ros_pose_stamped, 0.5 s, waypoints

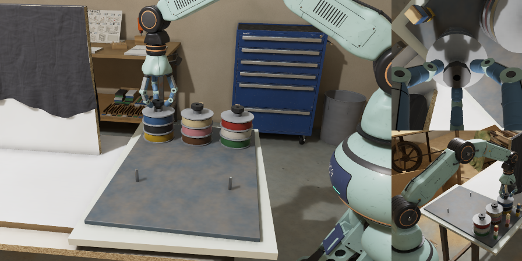R 601 -192 192, -1 0 -100, -34 94 0, 43, tips 0 -29 146, 25 15 147, -25 15 146. Base. Camera 411 840 554, 6 -91 -41, -100 -7 2
pose: {position: {x: 0.6013, y: -0.1925, z: 0.1915}, orientation: {x: 0.172, y: -0.985, z: 0.000, w: 0.003}}
gripper: {position: 0.0425}
thumb: {thumb_x: 0.0000, thumb_y: -0.0290, thumb_z: 0.1462}
index: {index_x: 0.0254, index_y: 0.0152, index_z: 0.1469}
middle: {middle_x: -0.0252, middle_y: 0.0148, middle_z: 0.1465}
base: {forward: 0.0000, left: 0.0000, turn_left: 0.000}

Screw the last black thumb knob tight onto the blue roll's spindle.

pose: {position: {x: 0.6015, y: -0.1925, z: 0.1917}, orientation: {x: 0.492, y: -0.871, z: -0.003, w: 0.002}}
gripper: {position: 0.0207}
thumb: {thumb_x: 0.0000, thumb_y: -0.0260, thumb_z: 0.1463}
index: {index_x: 0.0187, index_y: 0.0112, index_z: 0.1469}
middle: {middle_x: -0.0198, middle_y: 0.0112, middle_z: 0.1466}
